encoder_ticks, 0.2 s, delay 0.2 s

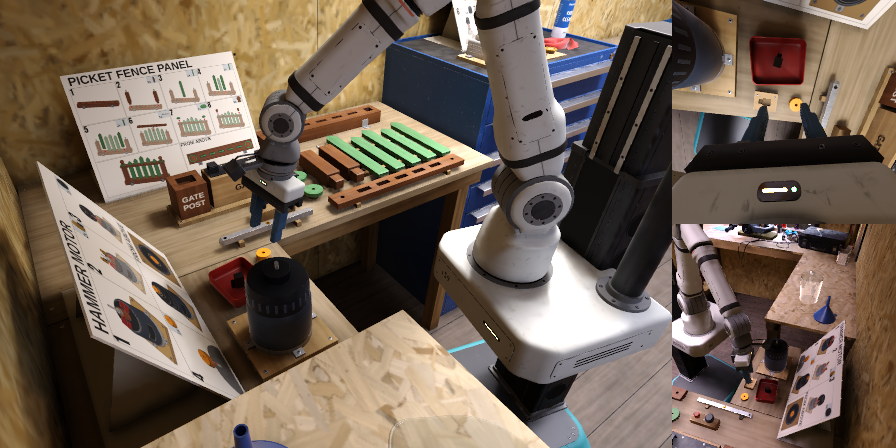R joints 20 17 119 2 33 -50, 513 -157 106, 19 -5 -98, 48 -87 13, 46. Torso joints 381. Camera 636 533 614, -29 -76 -58, -94 34 2
2271,2237,3403,2069,2426,1475,46,381

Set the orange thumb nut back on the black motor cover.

2316,2364,3306,2051,2518,1259,46,381
